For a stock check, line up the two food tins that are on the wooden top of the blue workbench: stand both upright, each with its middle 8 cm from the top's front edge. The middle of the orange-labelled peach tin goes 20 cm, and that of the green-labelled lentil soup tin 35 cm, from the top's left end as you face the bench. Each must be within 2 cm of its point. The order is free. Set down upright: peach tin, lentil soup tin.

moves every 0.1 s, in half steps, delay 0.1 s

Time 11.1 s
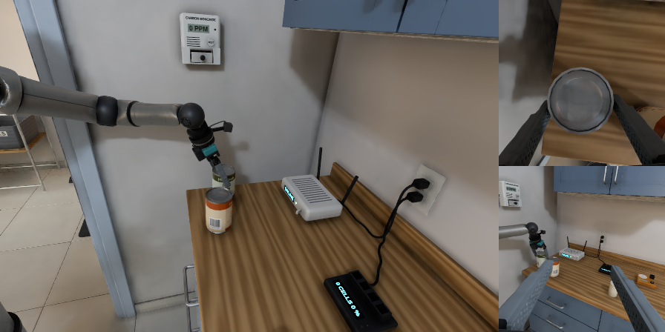C529 R412539268575507566566500425080e322584239 L486614422534593518546500411080e400563427

L509518504
hold
L500500500
L500500500500498500460
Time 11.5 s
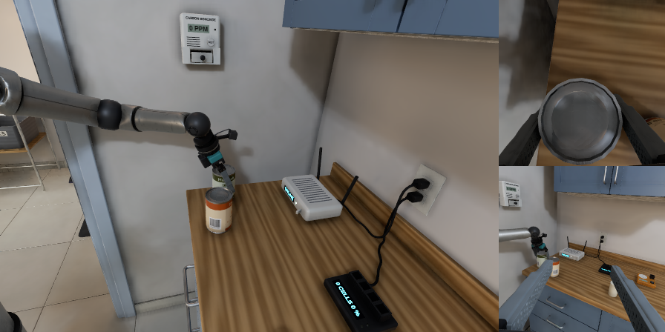C529 R412539268575507566566500425080e322584239 L488619423534592518546500411080e402564425

L500500500500498500460
L500500500500500500460
L500500500500500500490
L500500500500500500490
L500500500500500500490
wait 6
L500500502
hold
hold
L500484500
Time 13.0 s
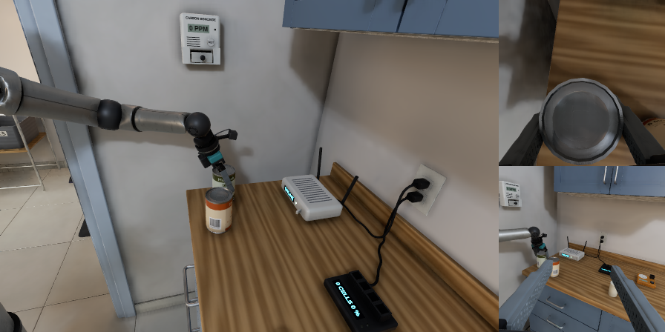C529 R412539268575507566566500425080e322584239 L488619423534592518546500411072e402564425

L502468500
L507456495500502498500e508488502
L508458489500504500500e509492498
L508472491500504500500e507494497
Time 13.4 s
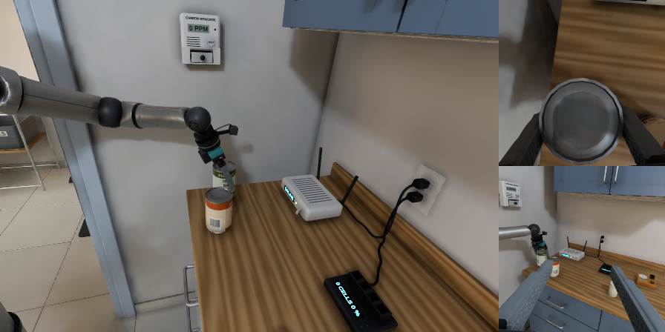C529 R412539268575507566566500425080e322584239 L489614423534592518546500411072e402562425

Le502494500
hold
hold
L510490490500502500500
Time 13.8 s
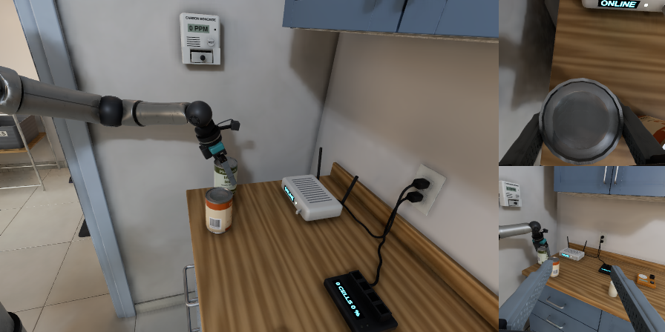C529 R412539268575507566566500425080e322584239 L490611422534592517544500410072e404562425

L525484477500506500500
L545486460500510500500
L562494445498514500500
L573496433498518498500
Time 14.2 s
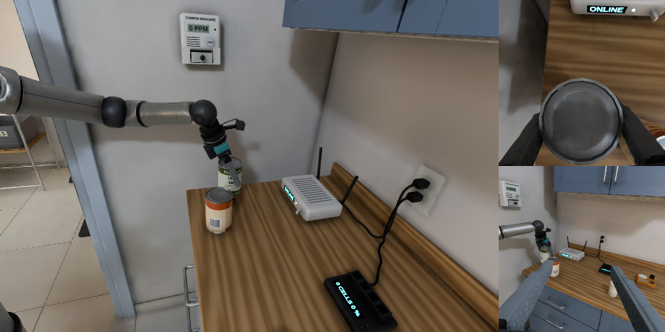C529 R412539268575507566566500425080e322584239 L495609417534593516540501408072e409561421

L576494426500520498500
L570492418500522498500
L557492408500524498500
L537496399500526498500
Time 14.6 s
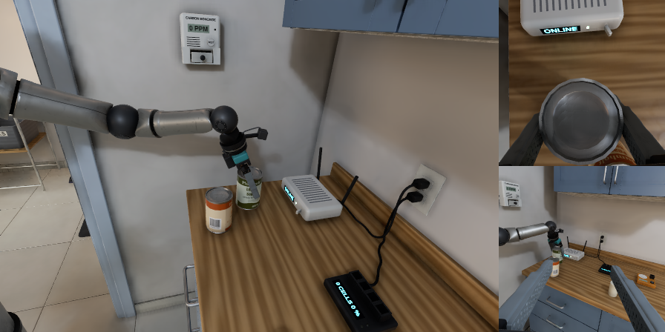C529 R413539268575507566566500425080e322584239 L511609402536593510527500404072e422561404

L513496395500524498500
L487498395498524500500
L467498400498524500500
L452500403500522500500
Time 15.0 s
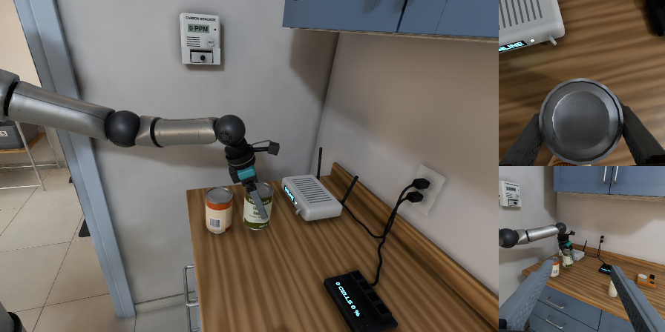C529 R413539268575507566566500425080e322584239 L514609380538592504508500400072e426562394

L445500407500520500500e484534497
L448502416500518500500
L454508425500516502500
L466526446500512502500
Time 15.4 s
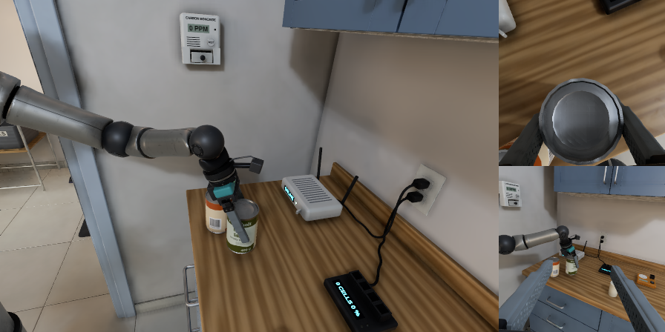C529 R412539268575507566566500425080e322584239 L504610360539592498493500400072e423569394

L480542469500508500500
L490540488498504500500
L496528497
L500514500
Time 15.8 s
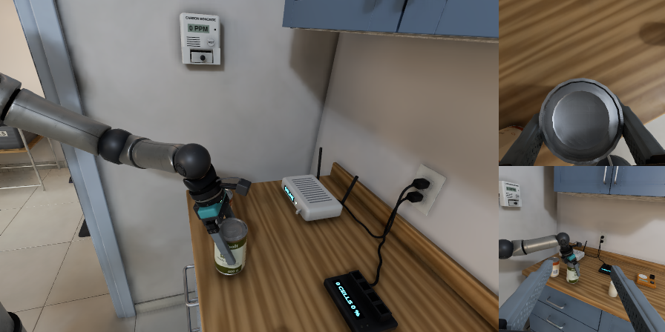C529 R412539268575507566566500425080e322584239 L499617352538592495486500401072e421573392

hold
hold
hold
L500504500500500500510
